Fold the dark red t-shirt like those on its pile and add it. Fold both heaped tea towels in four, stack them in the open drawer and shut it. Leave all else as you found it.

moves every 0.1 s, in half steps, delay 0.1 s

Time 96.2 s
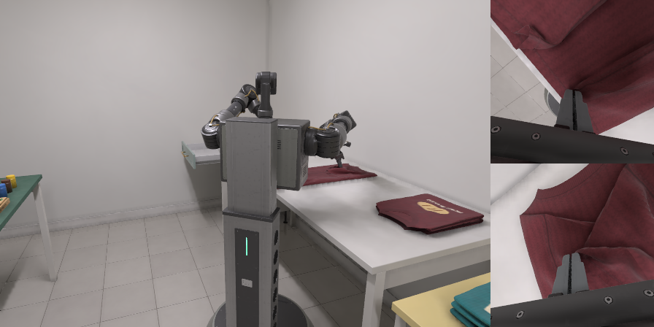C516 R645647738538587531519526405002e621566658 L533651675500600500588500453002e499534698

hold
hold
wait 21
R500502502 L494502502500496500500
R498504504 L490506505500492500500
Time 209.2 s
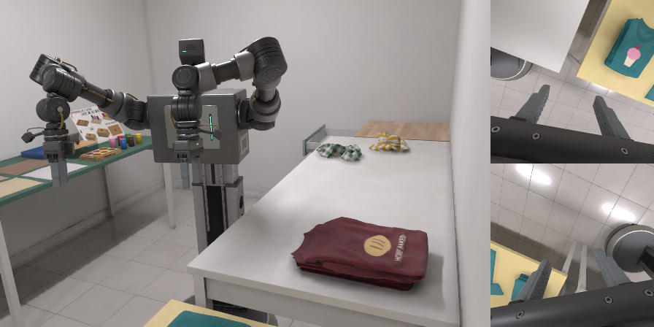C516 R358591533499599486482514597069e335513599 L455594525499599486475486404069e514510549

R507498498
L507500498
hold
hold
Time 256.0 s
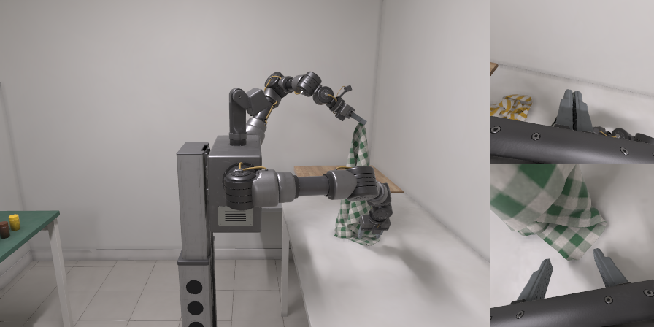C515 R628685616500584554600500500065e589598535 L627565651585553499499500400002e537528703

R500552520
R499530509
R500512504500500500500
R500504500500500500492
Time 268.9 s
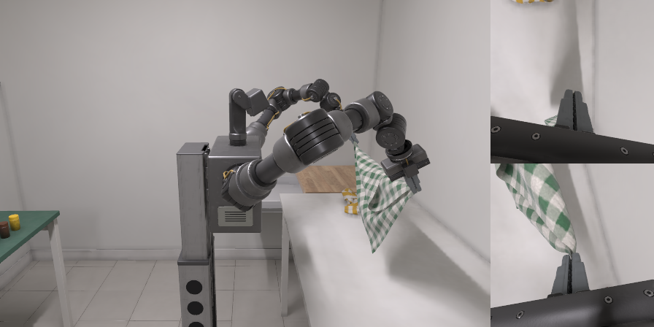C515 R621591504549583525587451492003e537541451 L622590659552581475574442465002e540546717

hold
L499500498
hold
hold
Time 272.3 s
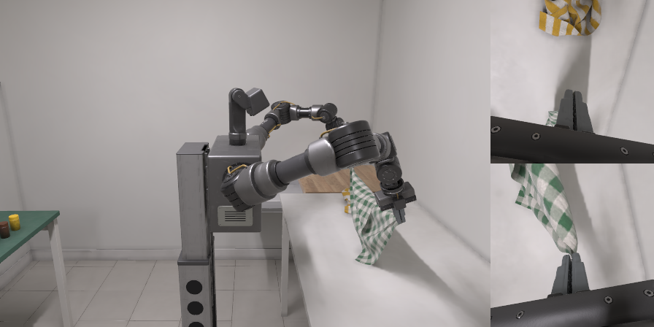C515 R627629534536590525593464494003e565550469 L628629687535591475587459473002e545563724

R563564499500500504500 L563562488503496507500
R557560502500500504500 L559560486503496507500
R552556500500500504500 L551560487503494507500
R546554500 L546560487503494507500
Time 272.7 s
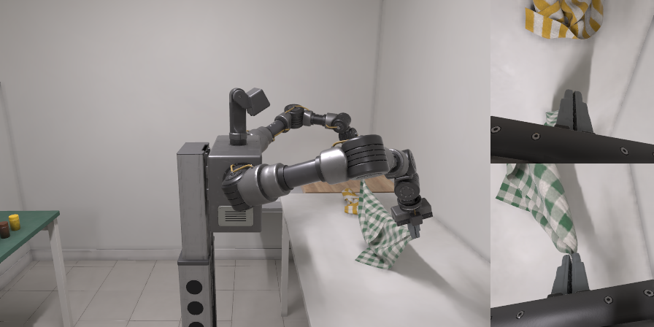C515 R641644534532591525595469495003e575562478 L642643684529593478591466475002e563568711

R539550499501500502500 L537562484502494506500
R533548501499500503500 L531562480502496506500
R529542503 L525560476502496506500e539528459
R528538503501500502500 L523558473502494506500
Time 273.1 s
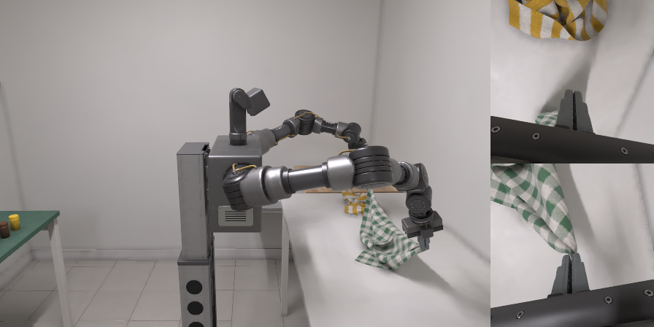C515 R649654534530592525595471495003e580569483 L650655681526595480593470478002e572575703

R523536503501500502500 L522556469502494506500
R521534504 L520554465504494505500
R518532506 L517552462504494505500
R515528504501500502500 L513552464504494505500
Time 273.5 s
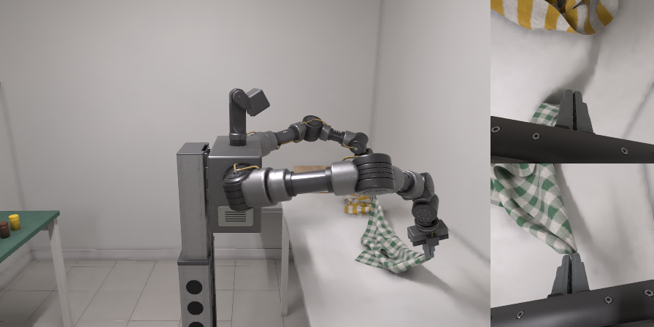C515 R654661535529592525596472496003e583575487 L654667675523596483595474481002e579581694

R513524505 L509548466
R511522506 L508542468502496504500
L505526481
R501504502
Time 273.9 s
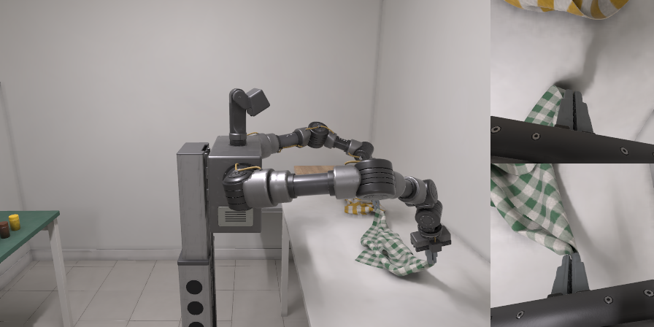C515 R656666535528593526596473496003e585578490 L656676668521597485596477483002e583587687

L498500501
hold
hold
hold
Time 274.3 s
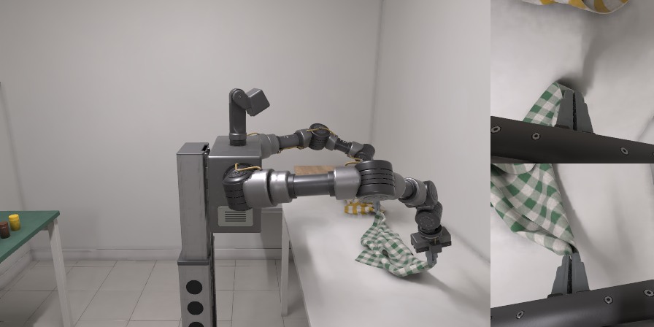C515 R656667536528593526596472496003e585578490 L656676668521597486596477484002e583587688

L500500500500500500518
hold
hold
hold
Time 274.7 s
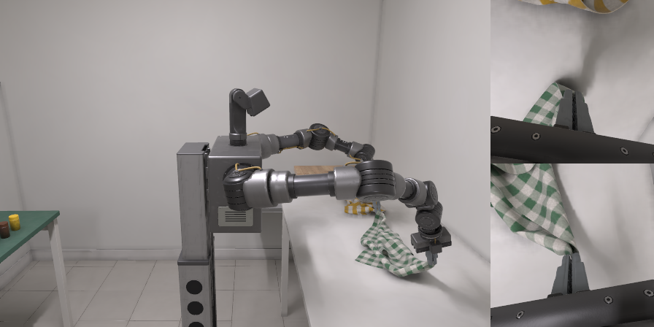C515 R656667536528593526596472495003e585578490 L656677668521597486596477483017e583587688

hold
hold
L500500500500500500520
hold
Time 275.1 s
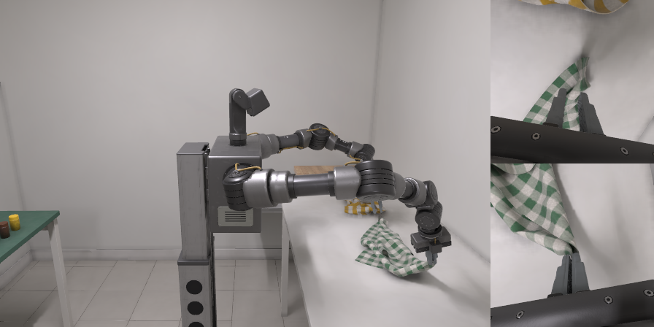C515 R656667536528593526596472495003e585578490 L656677668521597486596477484026e583587688

hold
hold
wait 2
L495476498504506500507
L489452496507514501514
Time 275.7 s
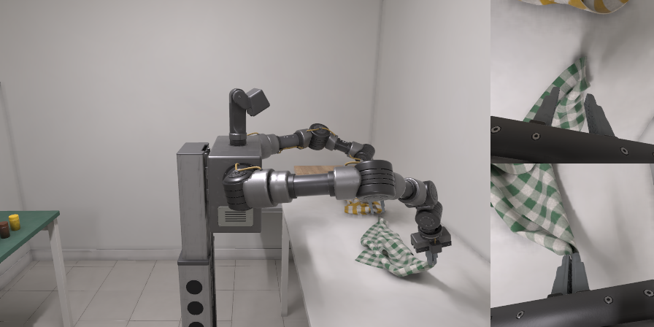C515 R656667536528593526596472495003e585578490 L656677668521597486596477483040e583587688

L485434491509520501500
L482438488507522501504
L482450484508522503500
L478466479508522503500
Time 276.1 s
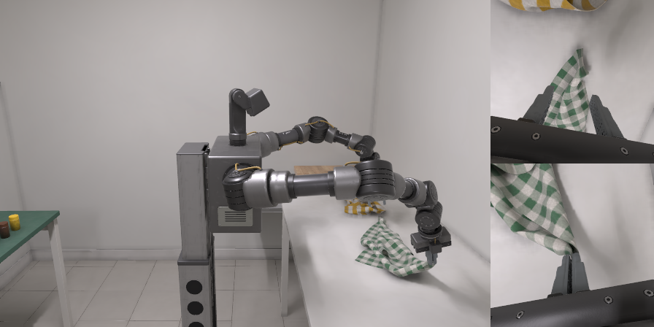C515 R656667535528593526596472495003e585578490 L653665666519598488593479470056e582579688

L473478468510524502500
L469484459510526502500
L466484445509528505500
L461484434509530505504
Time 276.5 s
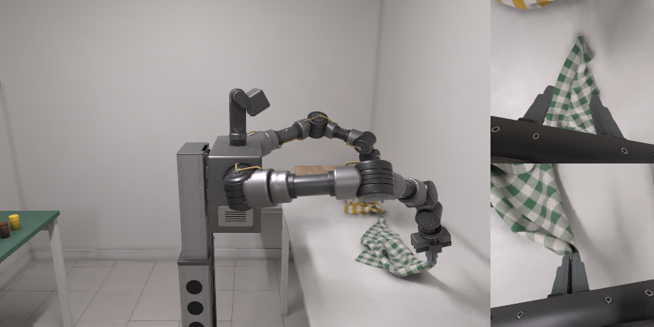C515 R656667536528593526596472495003e585578490 L647660658514599492585484451056e581572685

L457486420509530505500
L455488410508530503500
L452488403509530505500
L452488397509532505500
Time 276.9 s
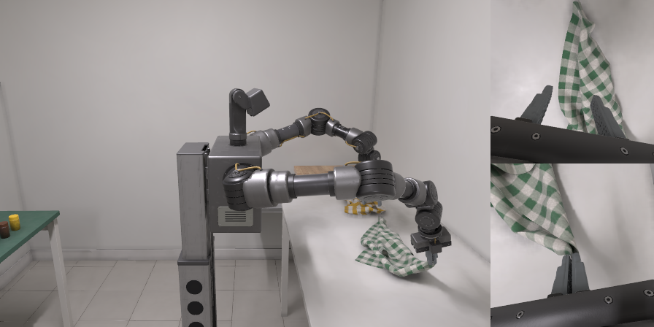C515 R656667536528593526596472495003e585578490 L638657641511599496574489433060e583567678

L450490393507532506500
L449492391506530504500
L451494395504530505500
R500500500 L453496400504530505500
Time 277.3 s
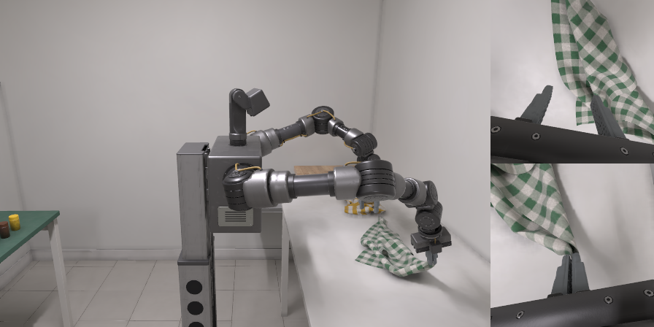C515 R656667535528593526596472495003e585578490 L628656620507600499558495419060e586564665

L458496411504528505500
L460498417502526506500
L466504430502524506500
L467514438500522504500e503500451
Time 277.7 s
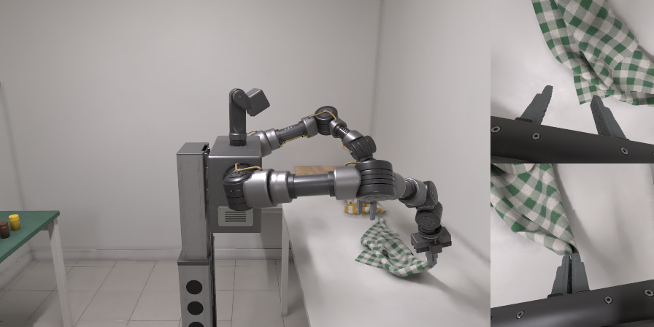C515 R656667535528593526596472495003e585578490 L620655605504600500544498410060e587563655

L471530447499522503500e505510456
L473544453499520503500
L475558456501518502500
L478566459501516502500
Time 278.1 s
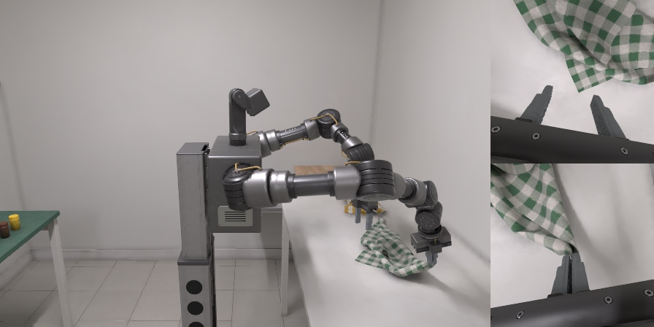C515 R656667535528593526596472495003e585578490 L614663594502600500529499404060e588567644

L482570464501516502500
L482568468499514503500
L484564472498514501500
L486556478500510500500
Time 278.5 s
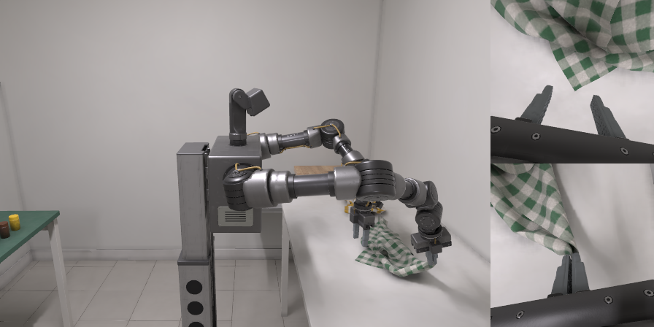C515 R656667535528593526596472495003e585578490 L610677587500600500519500402060e590577637

L491536484500506500500
hold
hold
hold
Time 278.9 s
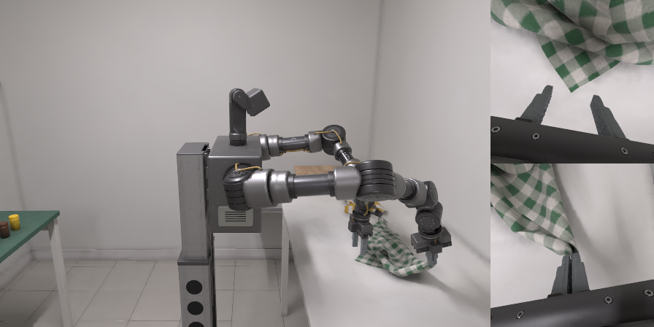C515 R656667535528593526596472495003e585578490 L609682585500600500517500401060e590580634

hold
hold
L500506500
L499512498
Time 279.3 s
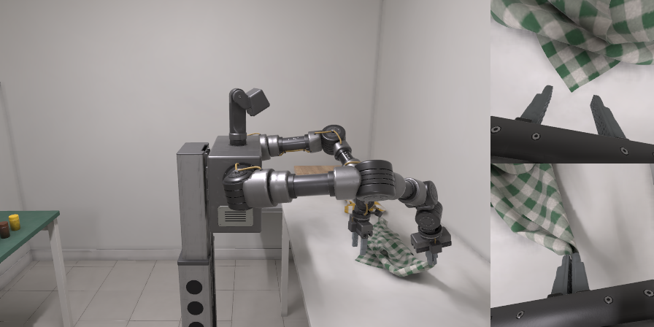C515 R656667535528593526596472495003e585578490 L609682585500600500517500401060e590580635

L498520496
L500524496
L500528496
L501530497
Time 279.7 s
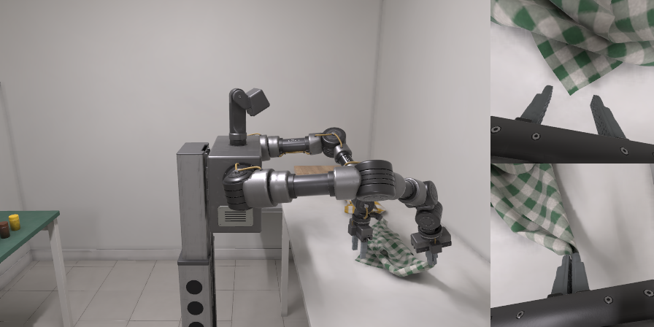C515 R656667535528593526596472495003e585578490 L609686584500600500516500401060e591584633

L499530498
L500528500
L500524500
L500516500
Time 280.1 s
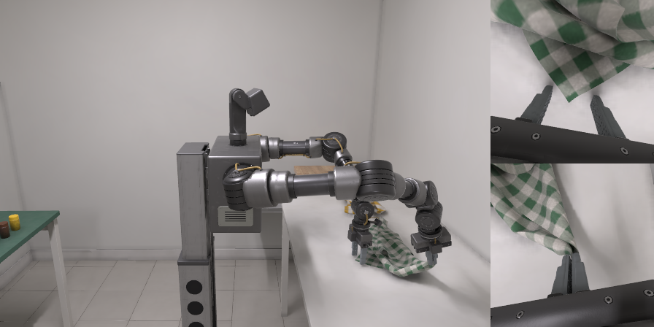C515 R656667535528593526596472495003e585578490 L609692584500600500517500401060e591588632

L498510501
L498504501
L498504501500500500493
hold
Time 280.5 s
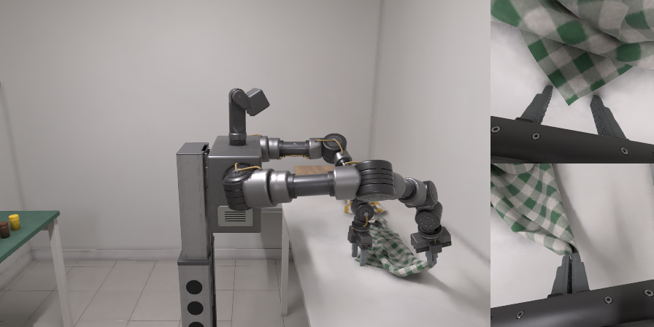C515 R656667535528593526596472495003e585578490 L609693584500600500517500401060e591589632

hold
hold
L498504501500502500491
hold
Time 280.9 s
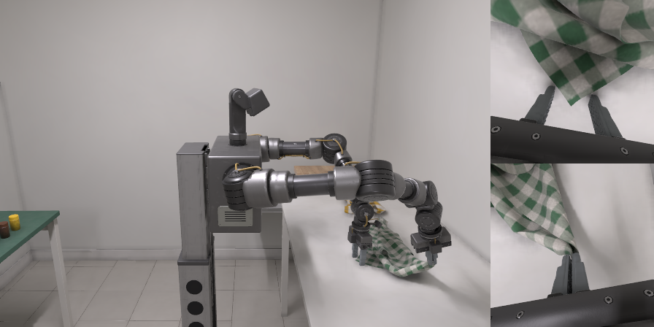C515 R656667535528593526596472495003e585579490 L609693584500600500517500401047e591589632

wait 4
L500504500500500500490
hold
hold
hold
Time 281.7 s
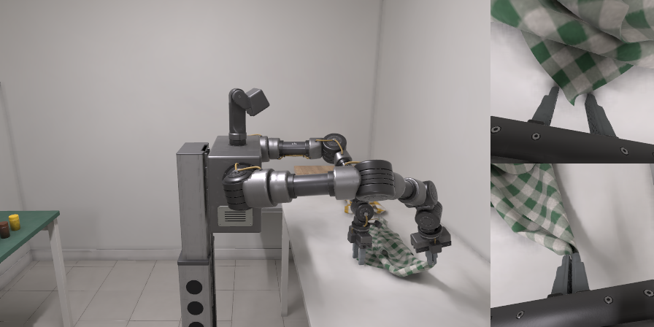C515 R656667535528593526596472495003e585578490 L609693584500600500516500401035e591589632

hold
hold
L500504500500500500492
hold
hold
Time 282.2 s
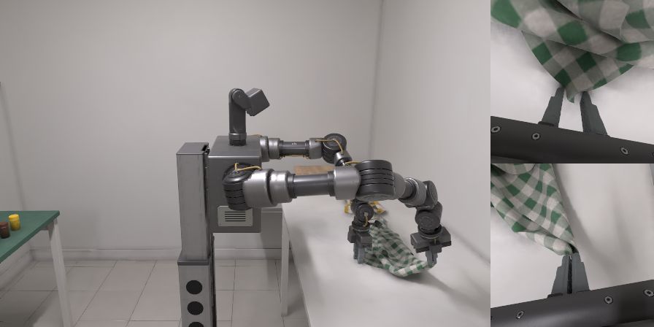C515 R656667535528593526596472495003e585578490 L609693584500600500516500401027e591589632

hold
L500504500500500500490
hold
hold
